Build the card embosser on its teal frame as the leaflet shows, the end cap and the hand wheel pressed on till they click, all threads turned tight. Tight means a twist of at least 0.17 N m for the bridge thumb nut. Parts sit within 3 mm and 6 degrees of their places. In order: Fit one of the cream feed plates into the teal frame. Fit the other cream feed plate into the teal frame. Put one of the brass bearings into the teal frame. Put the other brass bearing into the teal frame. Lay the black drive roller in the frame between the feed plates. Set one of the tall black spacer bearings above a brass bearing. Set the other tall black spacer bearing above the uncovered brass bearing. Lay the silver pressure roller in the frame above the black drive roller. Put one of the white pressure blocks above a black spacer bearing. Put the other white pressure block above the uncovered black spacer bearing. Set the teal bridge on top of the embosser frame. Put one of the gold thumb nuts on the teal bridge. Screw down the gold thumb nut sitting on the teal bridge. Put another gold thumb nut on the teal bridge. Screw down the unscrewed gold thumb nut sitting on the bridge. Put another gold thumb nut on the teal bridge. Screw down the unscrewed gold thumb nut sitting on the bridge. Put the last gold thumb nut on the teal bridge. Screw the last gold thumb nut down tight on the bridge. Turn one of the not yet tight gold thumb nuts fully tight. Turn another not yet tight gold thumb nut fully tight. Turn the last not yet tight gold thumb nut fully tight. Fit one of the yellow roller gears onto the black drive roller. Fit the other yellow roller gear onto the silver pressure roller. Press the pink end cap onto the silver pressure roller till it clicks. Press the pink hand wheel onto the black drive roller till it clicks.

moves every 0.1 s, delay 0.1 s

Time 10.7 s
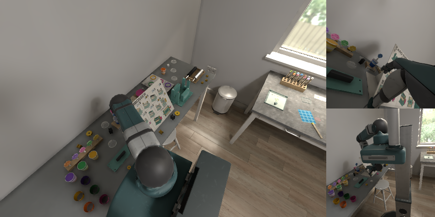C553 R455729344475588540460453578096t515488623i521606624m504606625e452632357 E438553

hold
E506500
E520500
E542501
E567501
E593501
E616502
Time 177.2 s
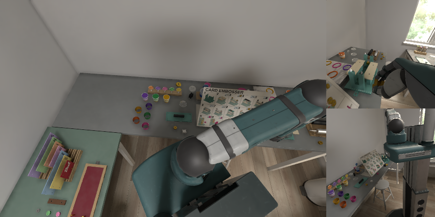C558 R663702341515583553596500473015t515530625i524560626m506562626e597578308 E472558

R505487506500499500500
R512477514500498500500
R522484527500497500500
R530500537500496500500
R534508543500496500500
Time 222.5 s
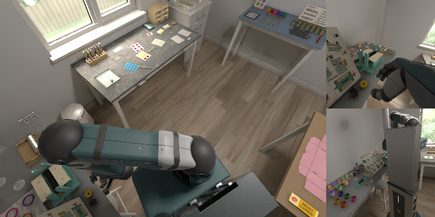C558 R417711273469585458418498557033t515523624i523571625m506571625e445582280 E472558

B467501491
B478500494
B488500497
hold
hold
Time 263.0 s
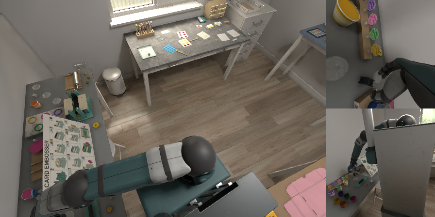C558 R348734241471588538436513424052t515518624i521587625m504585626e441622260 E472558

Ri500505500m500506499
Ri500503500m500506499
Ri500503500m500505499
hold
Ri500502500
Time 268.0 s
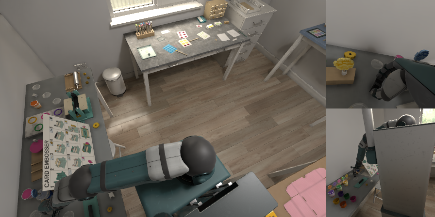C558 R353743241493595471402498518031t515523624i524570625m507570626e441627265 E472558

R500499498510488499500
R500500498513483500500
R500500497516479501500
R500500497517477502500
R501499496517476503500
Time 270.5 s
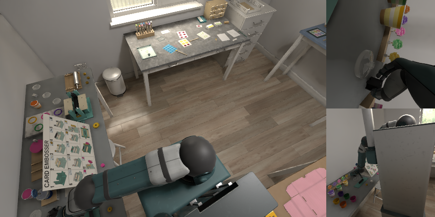C558 R354744240427557537454498411031t515523624i524570625m507570626e444634259 E472558

R501501500503498505500
R500500500503498505500
R500501500502498505500
R501501500502498505500
R501501500502498504500
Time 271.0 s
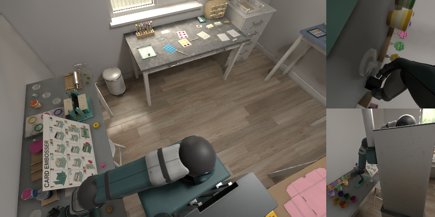C558 R354744240421548537457499410031t515523624i524570625m507570626e445637259 E472558

R500501500500500500500
R499500499497502496500
R498498498493505489500
R498496498490508483500
R499496499493506487500
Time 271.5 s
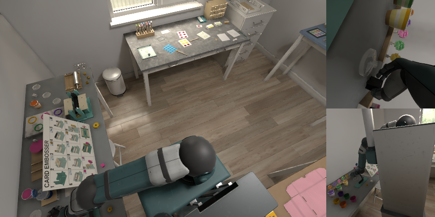C558 R353744240428558537454499411031t515523624i524570625m507570626e444632259 E472558

hold
hold
hold
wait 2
R500500500t500495500i500505500m500505500
hold
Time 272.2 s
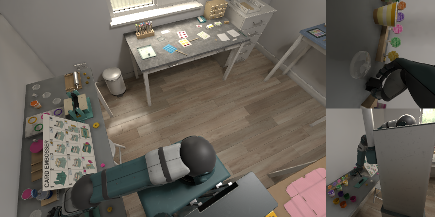C558 R354744240434566537450499413034t515522624i524571625m507571626e443630259 E472558

hold
hold
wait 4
R500487500
R500476500
R500473500
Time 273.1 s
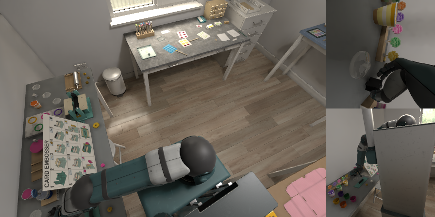C558 R354742240434566537450499413041t515519624i524575625m507575626e443628258 E472558

R500479500
R500488500
hold
hold
hold
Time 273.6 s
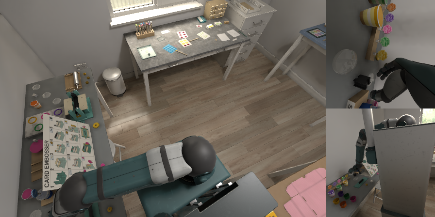C558 R354733240434566537450499413041t515519624i524575625m507575626e442619258 E472558

hold
R500490501t500504500i500499500m500498500
R500480500t500509499i500496500m500496499
R500474500t500504500i500498500m500498500
R500474500499501500500t501508499i500495500m500495499
R499474501498502499500t500498500i500499500m500499500
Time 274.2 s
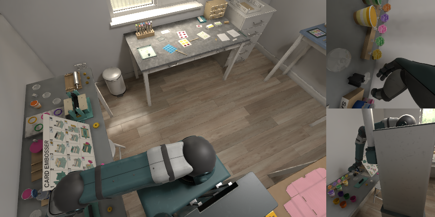C558 R354727240434565537450499413032t515525624i524572625m507572625e441612258 E472558

R500475501496503499500
R500480501490507498500
R500486501483511496500
R499492501479514494500
R499496502478515494500
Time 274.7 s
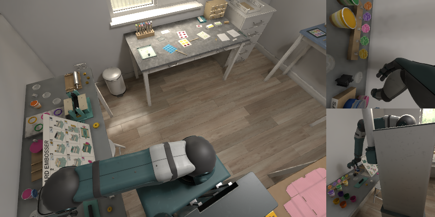C558 R354716240440573533442488420033t515523624i524571626m507571625e442601259 E472558

R500498502477515495500
R500499502477515495500
R500499502477515495500
R500499503477515495500
R501499503477515495500
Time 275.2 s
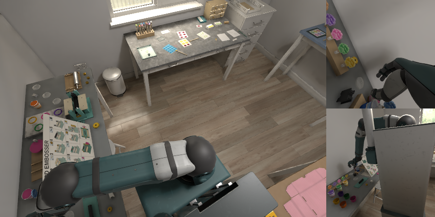C558 R354715240455588513421467449033t515523624i524571626m507571625e442600261 E472558

R501499502477515495500
R501500502477515495500
R501500503477515495500
R501500503477515495500
R501500503477515496500
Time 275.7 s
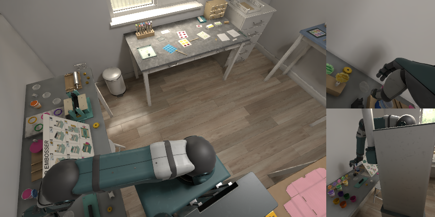C558 R355715240464592483408462493033t515523624i524571626m507571625e441600263 E472558

R501501503477515496500
R502501502476515496500
R502501502476515496500
R502501503477514496500
R502502503477514496500
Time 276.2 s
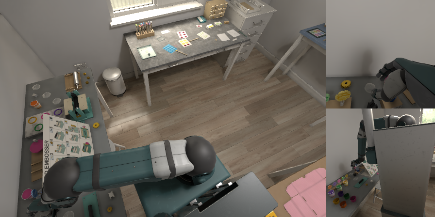C558 R356715240462581455409475532033t515523624i524571626m507571625e440602265 E472558

R502503502477514496500
R502508502479512496500
R502515502483510497500
R501522501490506498500
R500524501495503499500
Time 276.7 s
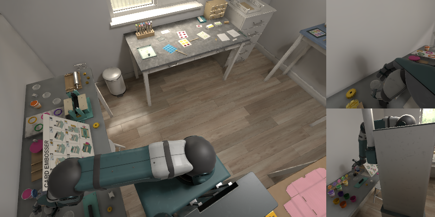C558 R356718240456565438417496556033t515523624i524571626m507571625e440607265 E472558

R500525501
R500525501
R500523501
R500519501
R501511501
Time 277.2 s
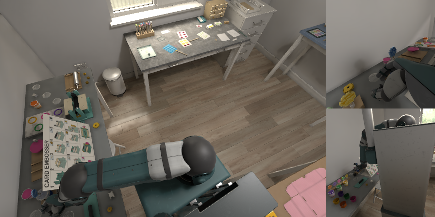C558 R356731240455563436418499558033t515523624i524571626m507571625e440620265 E472558

hold
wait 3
R500500500
hold
hold
Ri498506500m498506500
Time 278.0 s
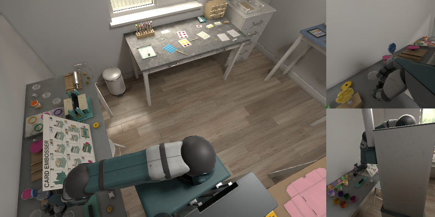C558 R356734240455563437418499558033t515523624i524571626m507571625e440623265 E472558

Ri498509501m498507501
Ri498509501m498507501
Ri499508500m499507500
Ri499506500m500506500
Ri500506499m500506499
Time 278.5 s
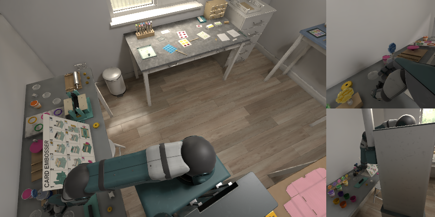C558 R356734240455563437418499558044t515523624i521583626m504581626e440623265 E472558

Ri500506499m500506499
Rm500506499
Ri500502500m500504500
hold
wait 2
R500507500
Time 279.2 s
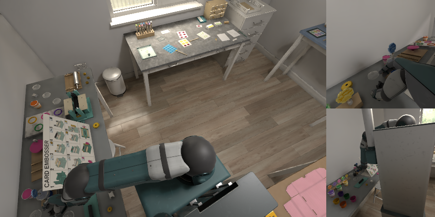C558 R356734240455563437418499558052t515522624i521589626m504589625e440623265 E472558

R500514500
R500517500
R501517500
R501515500
R500512501
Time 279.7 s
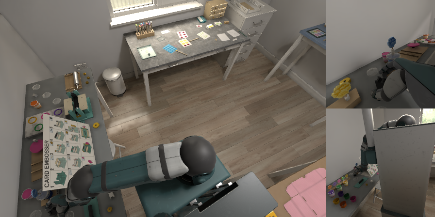C558 R356741240455563436418499558052t515522624i521589626m504589625e442632265 E472558

R500507501
hold
hold
hold
Rt500501500i502490500m502488500
hold
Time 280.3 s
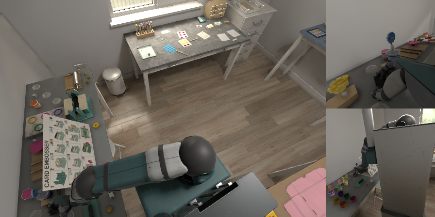C558 R356744240455563437418499558052t515522624i521589626m504589625e443634265 E472558

Rt500501500i502490500m502488500
Rt500501500i501489500m500488500
Ri500488500m500488500
Rt500497500i500492500m500495500
Ri500494500m500496500
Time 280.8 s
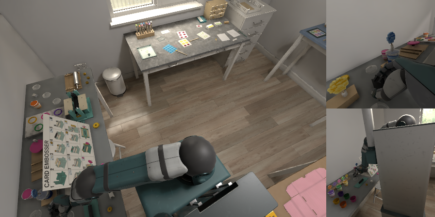C558 R356744240455563437418499558032t515524624i524572626m506570625e443634265 E472558

Rt500502500i500498500m500499500
Rt501508499i500497499m500496499
Rt500504500i500498500m500499500
Rt500503500i500499500
Rt500502500i500497500m500498500
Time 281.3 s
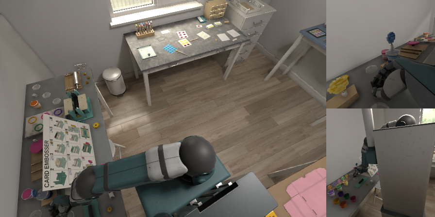C558 R356744240455563437418499558023t516527624i524566625m506565625e443634265 E472558

Rt500502501i500500499m500500501
Rt500503499i500498499m500498499
Rt499500500i500501500m500501500
hold
hold
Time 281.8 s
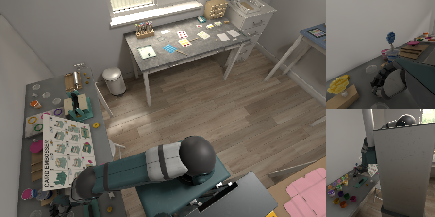C558 R356744240455563437418499558020t515529624i524564625m506564625e443634265 E472558

R500499500504498498500
R499499499508496495500
R498498498514492492500
R497497498518488490500
R497496498520486490500
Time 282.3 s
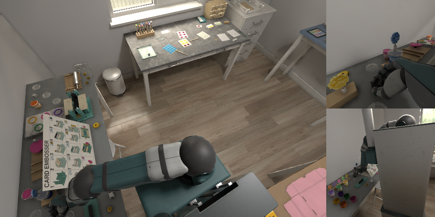C558 R356744240463572441415499552022t515528624i524565625m506565625e442631265 E472558

R497497498519485491500
R499498498514489494500
R499498499508493497500
R500500500502498499500
R501500500498502500500
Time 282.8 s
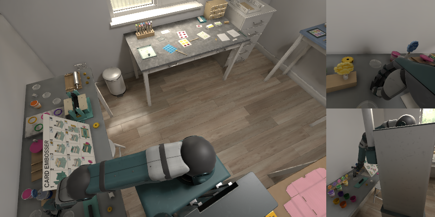C558 R356743240484590459405498532022t515528624i524565625m506565625e441625265 E472558

R501501501494505502500
R501500501492507503500
R502501501494506502500
R501500501
hold
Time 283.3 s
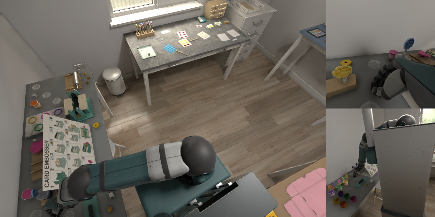C558 R356743240478585453408499540022t515528624i524565625m506565625e441626265 E472558

R500500500500500501500
hold
R500500500500500500500
hold
R500499500
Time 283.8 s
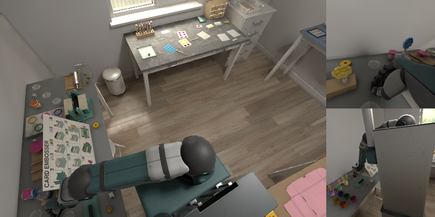C558 R356744240478585452408499540022t515528624i524565625m506565625e441626265 E472558

Rt500504500i500496500m500495500
hold
Rt500504500i500495500m500495500
Rt500503499i500499499m500499499
Rt501509498i499497499m500497498
Rt502515496i499495498m500494497
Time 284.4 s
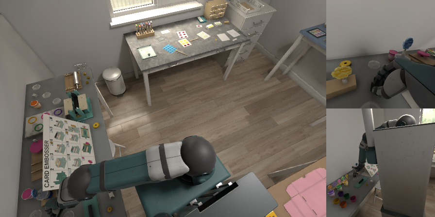C558 R356743240478585452408499540018t515529625i524562625m506562626e441626265 E472558

Rt502515495i499493498m500493497
Rt501515495i499492498m499492497
hold
hold
R500490500
